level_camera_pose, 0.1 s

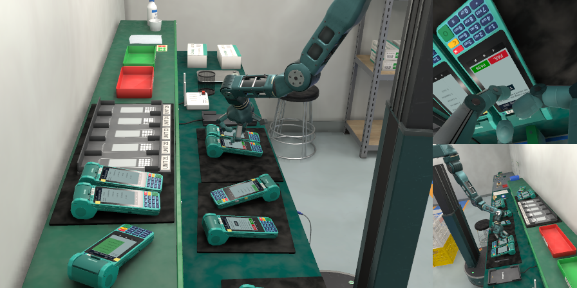R 82 841 1741, -18 97 15, -82 -7 -57, 9, tips 0 0 153, 17 10 113, -17 10 113. Base. Camera 906, 1 44 90, 100 -3 0
R521710685482597515418493443009t500500500i500500500m500500500 B500500500

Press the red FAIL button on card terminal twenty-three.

R520712685482597515418493443009
